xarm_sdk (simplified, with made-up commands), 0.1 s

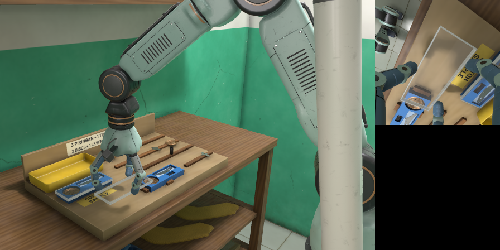R 421 157 78, 2 0 -100, 100 0 2, 83, tips 0 -41 147, 46 28 147, -46 28 147. Base. Camera -170 662 515, 58 -74 -35, -78 -63 3
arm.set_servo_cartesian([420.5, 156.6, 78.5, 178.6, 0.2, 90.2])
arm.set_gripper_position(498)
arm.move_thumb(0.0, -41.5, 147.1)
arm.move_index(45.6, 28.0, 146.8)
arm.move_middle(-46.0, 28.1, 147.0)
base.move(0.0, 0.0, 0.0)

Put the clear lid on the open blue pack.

arm.set_servo_cartesian([421.9, 107.2, 82.5, 177.4, 0.9, 90.2])
arm.set_gripper_position(408)
arm.move_thumb(0.0, -37.0, 146.4)
arm.move_index(45.6, 25.3, 146.8)
arm.move_middle(-45.8, 25.4, 147.0)
base.move(-0.1, 0.0, 0.0)
